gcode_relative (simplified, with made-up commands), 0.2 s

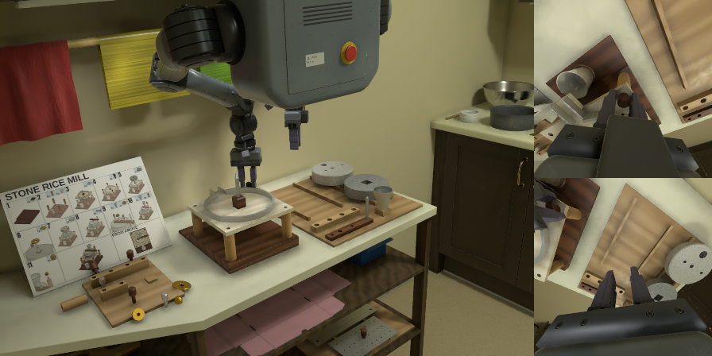R 385 -266 242, 0 1 -100, 67 -75 -1, 28. L 405 -79 143, 0 0 -100, -68 -74 0, 26. Base. Camera -893 720 776, 77 -52 -37, -58 -81 -6

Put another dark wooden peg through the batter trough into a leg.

T2 G91 G1 X-0.1 Y2.5 Z24.0 A0.0 B0.0 C0.0 S41.5
